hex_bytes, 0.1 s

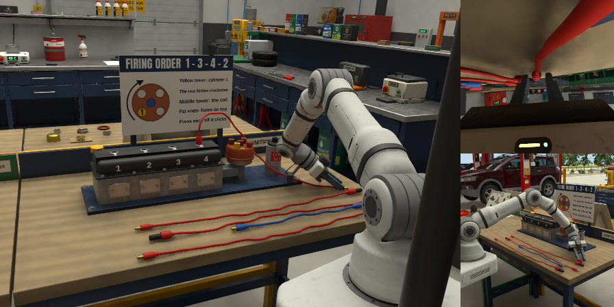R 395 539 1306, 81 58 -7, 8 0 100, 28. Base. Camera 559, 1 32 95, 100 -4 0

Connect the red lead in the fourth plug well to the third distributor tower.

8087FD80B800800800BED800800800
